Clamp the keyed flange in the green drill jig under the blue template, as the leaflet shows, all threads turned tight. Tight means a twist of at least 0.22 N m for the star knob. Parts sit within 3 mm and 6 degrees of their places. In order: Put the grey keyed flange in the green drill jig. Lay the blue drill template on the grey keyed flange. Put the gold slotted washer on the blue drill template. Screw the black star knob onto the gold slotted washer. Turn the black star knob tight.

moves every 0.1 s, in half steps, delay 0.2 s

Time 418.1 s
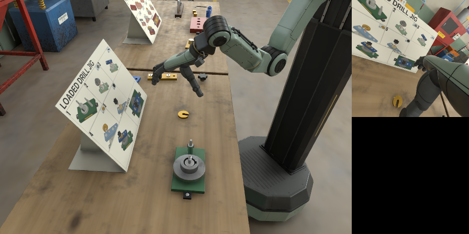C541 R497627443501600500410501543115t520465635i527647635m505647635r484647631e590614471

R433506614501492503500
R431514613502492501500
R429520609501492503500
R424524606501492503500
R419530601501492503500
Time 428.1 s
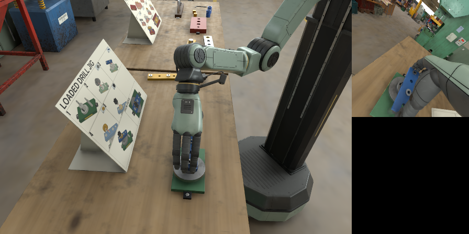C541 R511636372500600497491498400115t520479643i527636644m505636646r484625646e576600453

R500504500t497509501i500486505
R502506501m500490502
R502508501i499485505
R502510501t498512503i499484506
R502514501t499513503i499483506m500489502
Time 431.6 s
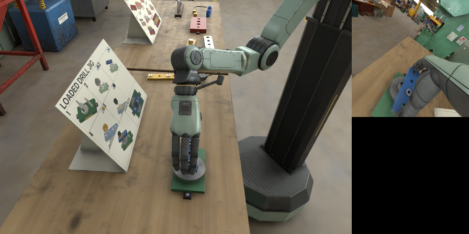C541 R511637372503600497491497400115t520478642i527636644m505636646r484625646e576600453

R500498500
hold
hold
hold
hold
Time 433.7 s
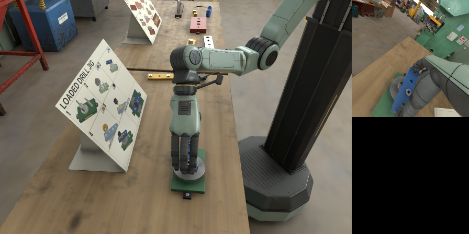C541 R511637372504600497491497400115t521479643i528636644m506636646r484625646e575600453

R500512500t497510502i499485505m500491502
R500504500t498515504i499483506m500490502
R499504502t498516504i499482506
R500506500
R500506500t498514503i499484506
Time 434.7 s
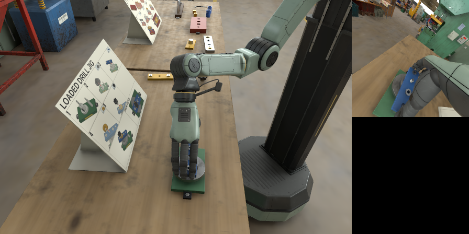C541 R511644372504600497491497400115t520479643i528636644m506636646r484625646e576601454

R500502500m500492502
Rt498511503i499487505
Rt499516504i499484505m500491501
Rm500491501
R500504500t503511503i500488504m500493501
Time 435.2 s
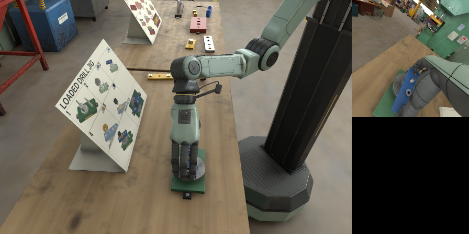C541 R511645372504600496491497400115t520478642i528635645m506635646r484625646e576601454

Rt497503501i500495502m500497501
R500504500t499499499i500499500m500499500
Rt498498499i500499500m500499500r500501500
R500502500t498498499i499500500m500500499r500502499
Rt497499499i500501500m500501500r500502499
R500496500t502497498i500502499m500503498r500504498
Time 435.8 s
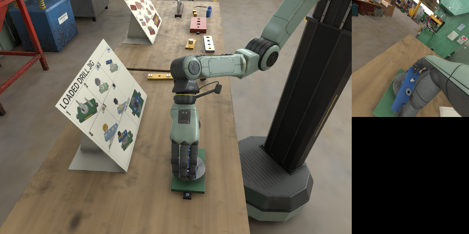C541 R511645372504600497491497400115t520476641i528637643m506637645r484626645e576601454

R500478500t501493495i500506494m500507494r500509495
R500458500t502490494i500509492m500507492r500510493
R500448500t497491495i500508493m500506494r500512491
R502450501t498495497i500503497
R500468500t499500500r500508494
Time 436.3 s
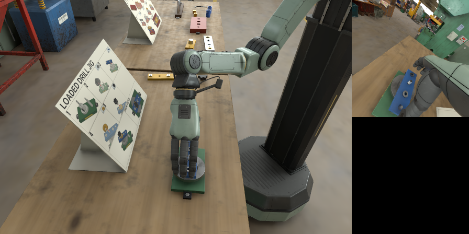C541 R511637372503600497491497400115t521465635i528646636m506645637r484638638e575600453

Rr500505497
Rt500501501
Rt500501500
hold
hold
Ri499499501m499498500
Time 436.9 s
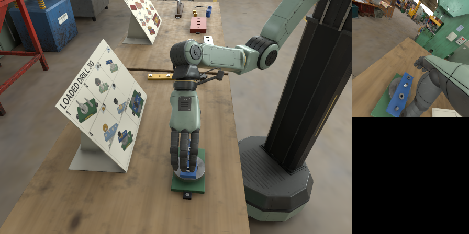C541 R511634372504600497491497400115t519467636i528646635m506646637r484646632e575599452

Rt501504503i497494505m499482503r500490504
Rt502510508i494487510m500436494r499451505
Rt500516510i494484510m502419471r501413478
Rt499516508i495485508m503435455r502420451
Rt500511504r504457446
Rr502489469
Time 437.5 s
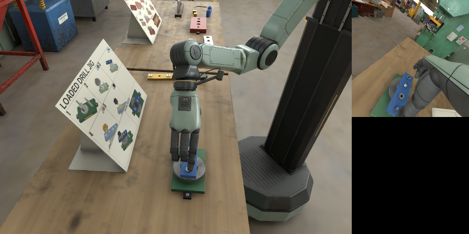C541 R511634372504600497491497400103t519479645i521632646m506570620r483572625e575599452

Rm500498492
Rm500498494r500500497
Rm500499496r500500498
hold
hold
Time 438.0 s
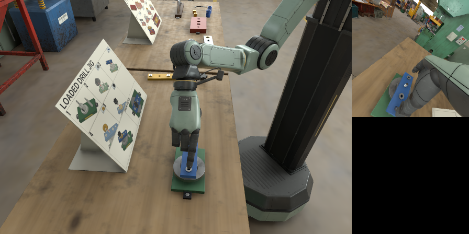C541 R511634372504600497491497400082t520487647i519624649m508553590r486549581e575599452

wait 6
R500486525502510501500t500507502i500498501
R497476554502522501500t500511501i500495501
R496486571500528500500t500513501i500491501
R497502579500532500500t500511500i500490500
R497514579502532501500t500510500i500490500
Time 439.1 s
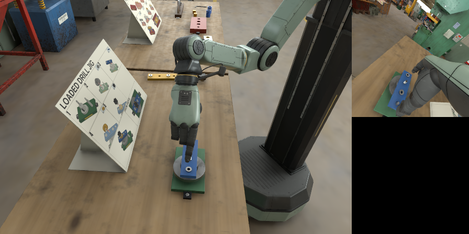C541 R510630379503600497480497402071t520496649i519619650m508553590r486548580e578604458

R495522578503532499500t500510500i500491500
R496528576503532499500t500510495i500490498
R496530576503532502500t500511488i500489493
R496532576503530502500t501510484i501490487
R497532574503530499500t501505490i500496492
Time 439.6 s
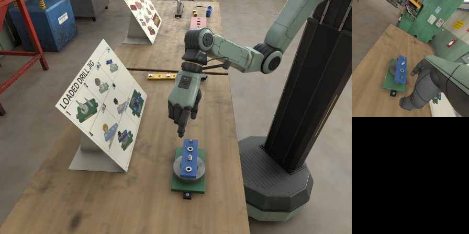C541 R509635401501600497451498413045t520513646i520602649m508553590r486548580e589614470

R497534574503530499500t501503493i501497492
R495534573503530499500t498501497i501497493
R495536573502530501500t500501497
R496536571503530502500
R497540570504528500500
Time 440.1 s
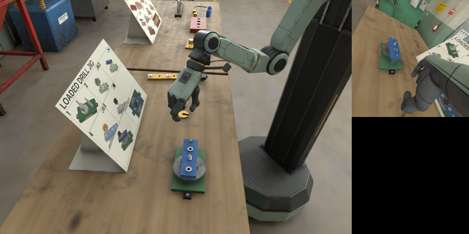C541 R508644422501600498428499431031t520522631i521591633m508553590r486548580e600620479

R496540567503528499500
R498538556502524501500
R498532545502518501500
R500520525502510501500
hold
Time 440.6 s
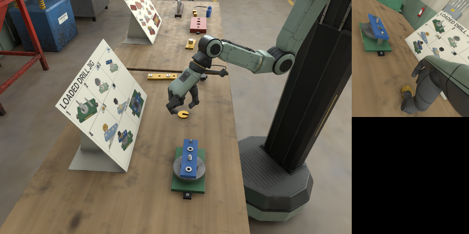C541 R507655439500600499413500451031t521522630i521591632m508553590r486548580e609623485

hold
hold
R500500500
hold
R500502500
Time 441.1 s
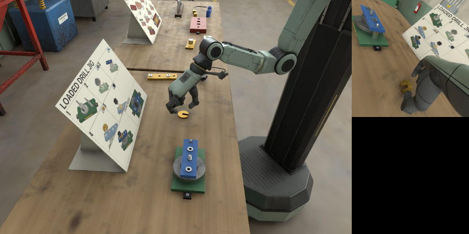C541 R507656441500600500412500453031t521522630i521591632m508553590r486548580e610623485

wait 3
R500502500
R500508500
R501512498
R503510499
R503510499
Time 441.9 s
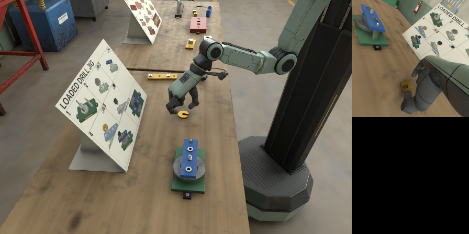C541 R507658441500600500412500453031t521522630i521591632m508553590r486548580e611623485

R500510500
R500510500
R500510500
R500512500
R500512500
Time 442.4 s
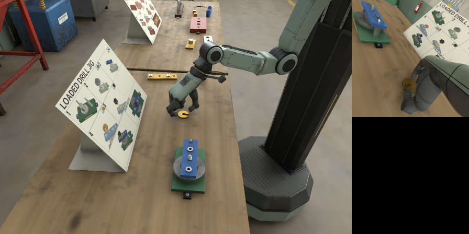C541 R507661441500600500412500453031t521522630i521591632m508553590r486548580e611623486

R500512500
R500508500
Ri500500501
R500500500
hold
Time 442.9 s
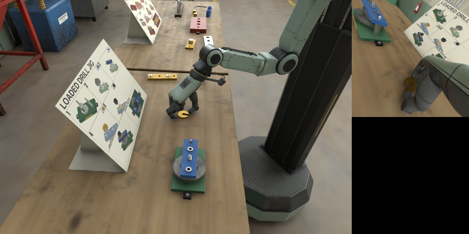C541 R507663441499600499412499453031t521522630i522591631m508553590r486548580e612624486

hold
Ri500501501
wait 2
R500506500t501503499i500497499
R500508500t501505499i501496499
R502508501i501496499
Rt500499500i501496500
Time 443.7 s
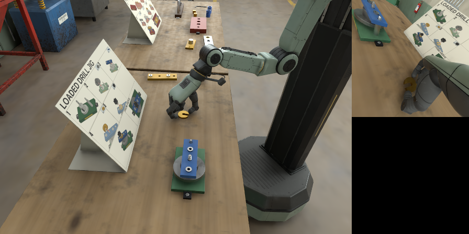C541 R507663441499600499412499453029t522523630i522589631m508553590r486548580e612624486

Rt500496500i501495500
Rt500500499i500499500
Rt500507498i500496498m500500498r500500498
Rt501514497i501491497m500499496r500500496
Rt501516496i502487495
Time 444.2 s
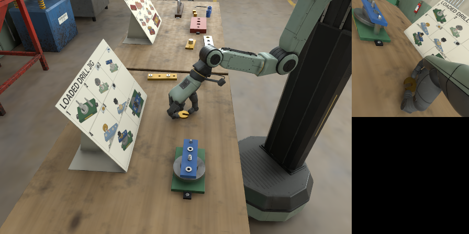C541 R507663441499600499412499453025t522524629i523584630m508553590r486548580e612624486

Rm500500496r500500496
Rt501515496i502485495m500500496r500500497
Rm500500496r500500497
R500500500m500500496r500501497
R500484500m500500496r500501497
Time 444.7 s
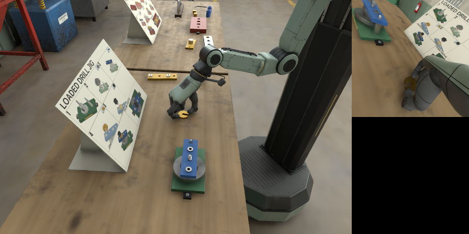C541 R507663441500600500412500453021t522528629i523584630m508552583r486549574e612624486

R500464496
R498436478m500500497r500501497
R501422457500498500500
R502422428501494498500t501515494m500501498r500501498
R502432407501492498500
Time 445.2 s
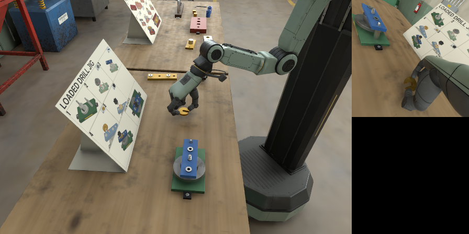C541 R507653438499600500412499453021t522528629i523584630m508552578r486550569e608623483

R501446393500490500500m500502499r500501499
R504460385500490500500
R505470383500490500500
R505478381497490501500
R505486378497490501500
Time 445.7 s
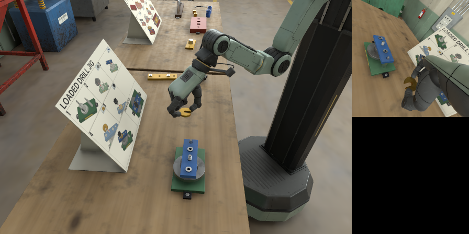C541 R508638410500600501416500446022t522528629i523584630m508554576r486551568e596617470

R504494380499490502500
R503502389499490502500
R504510401497490501500
R502514423
R502514448497496501500
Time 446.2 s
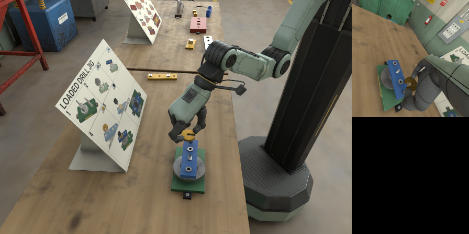C541 R509637378500600501421500438022t522528629i523584630m508554576r486551568e590609453

R500508475
hold
hold
R501502503
hold
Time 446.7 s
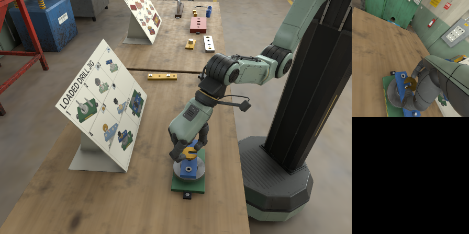C541 R510639369500600500423500436022t522528629i523584630m508554576r486551568e589606450

hold
R500500500500498500500
R499506502498496499500
R499510502498496499500
R500510500
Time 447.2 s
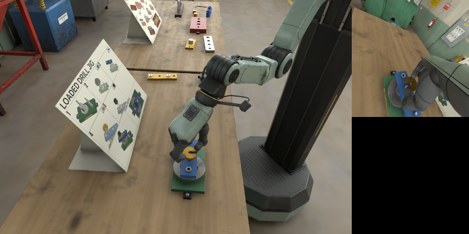C541 R510639369500600499424499435022t522528629i523584630m508554576r486551568e589607450

R500510500
R500510500
R500510500
R500510500
R500510500
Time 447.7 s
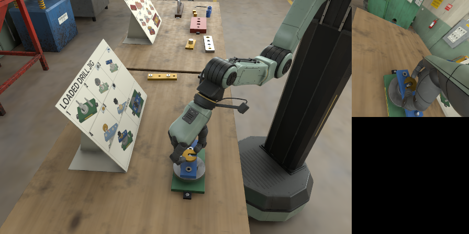C541 R510643369500600499424499434022t522528629i523584630m508554576r486551568e589607451

R500510500
R502510501
R502510501
R500508500
hold
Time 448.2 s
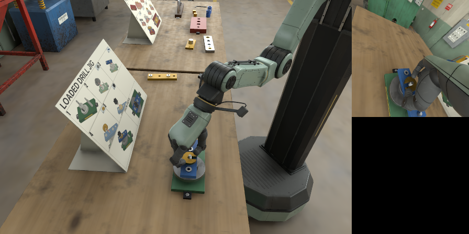C541 R510646369500600499424499434022t522528629i523584630m508554576r486551568e590608451

hold
R500506500t500508498i501492498
Rt500500501i500499500
Rt500499500i500501500
R500504500
Rt500499500i500501500
R500500500t500498500i500501500
R500482500t499495501i499505501m500500501r500500501
R500460500t500494501i499506501m500499506r500498506
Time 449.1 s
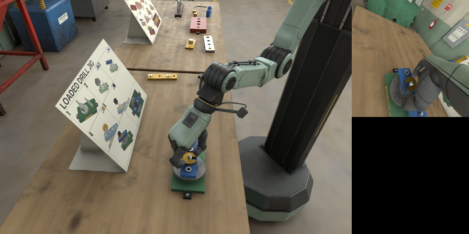C541 R510646369500600499424499434025t522526629i522586630m508554576r486551568e590608451

R500444500t500497500i499504501m500500507r500499506
R500444500t501500500m500500507r500499506
R500466500i500499500m500500506r500499506
Rt500501500m500499505r500499505
Rm500499504r500499504
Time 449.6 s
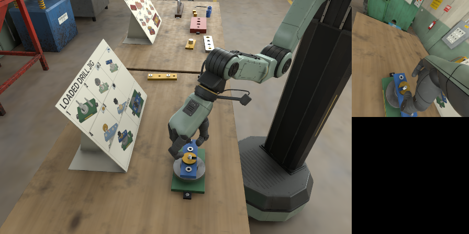C541 R510634369500600499424499435032t522521630i522591631m508554585r486549576e588606450

Rm500499503
hold
Rt500498504i499504506
Rt501489514i498515515
Rt501477518i498527517
Rt499472513i500524510
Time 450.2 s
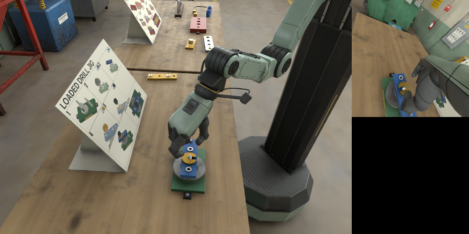C541 R510634369500600499424499434033t522520632i521593635m508552590r486548580e588606450

Rt500477504i501517502
Rt497488499i500507499
hold
hold
hold
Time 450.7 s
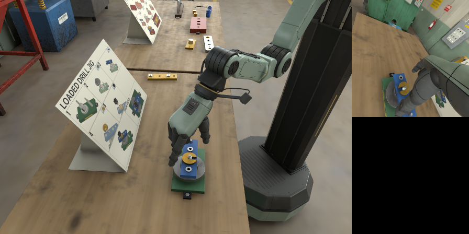C541 R510634369500600499424499434082t521488648i520625648m508552590r486548580e588606450

R501498505i500497501
R506496531t500503501i500491502
R510492563500502500500t500507501i500488501
R513492595500504500500t500510501i500488501
R517494616501504498500t500510500i500490500
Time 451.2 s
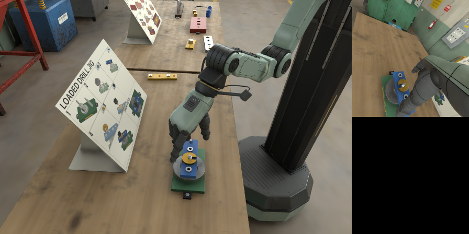C541 R511633375500600499424499435074t519490648i519616650m508552590r486548580e590609454

R520498626501504498500t500510500i500490500
R520500631501504498500t500510500i500496500
R520504631503504499500t500510500i500497500
R520504631503504499500t500504500i500498500
R520504631504504498500t500504500
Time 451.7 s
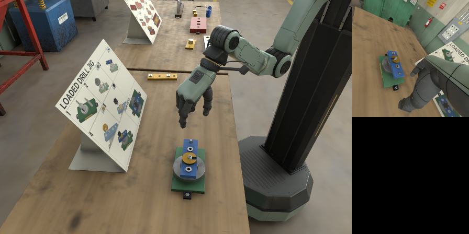C541 R516632409499600498422498438052t520507649i519604650m508552590r486548580e600619472

R521506634502504497500t500506500i500494500m500500499r500500499
R519508633501504498500t500500499i500499500m500501500r500500501
R520508631503504499500t500502500i500497500m500501500r500500501
R522510632503506499500t500498500i500502500m500500501
R520512631i500502500
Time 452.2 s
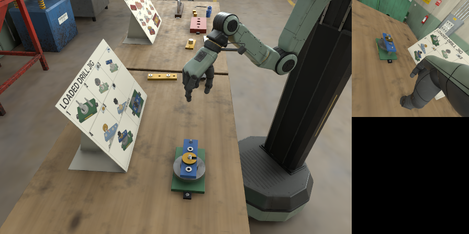C541 R522634445499600498419499441046t520511648i519600650m508553589r486548580e613624487

R519512628504504498500
R518514625504504498500r500500499
R519516624503504499500
R519520624503504499500
R517524620503506499500
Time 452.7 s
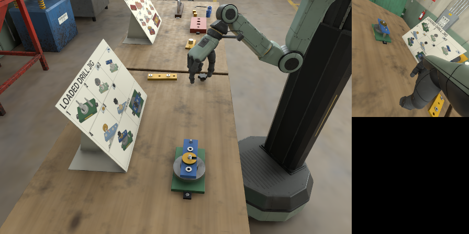C541 R527637480499600499417499444047t520511649i519601650m508553590r486548580e623625493

R516528613
R513530590
R510528563503502499500
R505518535
hold
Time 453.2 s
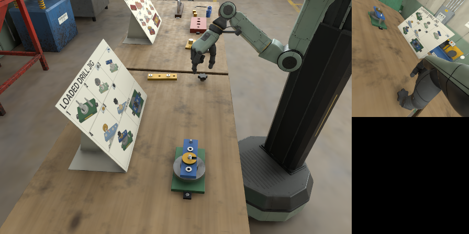C541 R531644506499600499415499447047t520511649i519601650m508553590r486548579e625625495

hold
hold
R500522500t500502500
R503544499t500505500i500496500
R503546499t500505500
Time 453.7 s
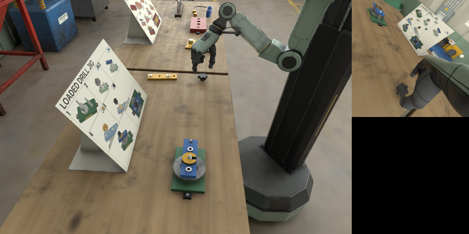C541 R532647508500600500415500447047t520511649i519601650m508553590r486548579e625625495

R502534501t500505500i500496500
R500520500t500504500i500495500
Rt500504500i500495500
Rt500504500i500495500
Rt500504500i500495500
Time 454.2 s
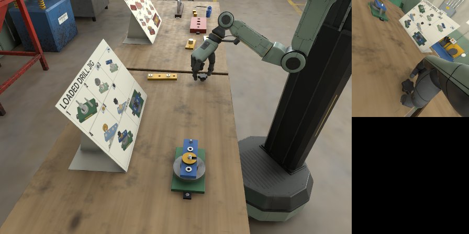C541 R532655508500600500415500447036t520518649i520594650m508553590r486548579e628626493

Rt500504500i500494500
Rt500504500i500494500
Rt500504500i500494500
Rt500504500i500494500
Rt500504500i500494500
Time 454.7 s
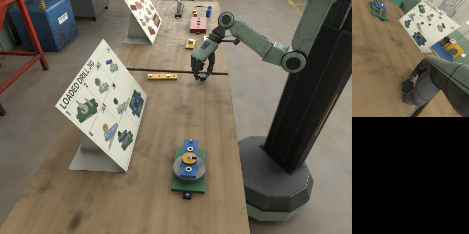C541 R532655508500600500415500447027t519524649i520586650m508553590r486548579e629626493

Rt500499500i501494500
Rt500503499i500495499m500500499
Rt501510498i501490497m500500496r500500497
Rt502517497i502487496r500500496
Rt501517497i502486496m500500496
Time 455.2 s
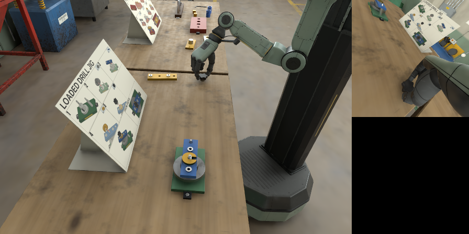C541 R532655508500600500415500447023t519525649i520581650m508553589r486548579e629626493

Rt501517497m500500496r500500497
Rm500500496r500500497
R500496500m500500496r500500497
R501480498m500500496r500501497
R499462493501498498500m500500496r500501497
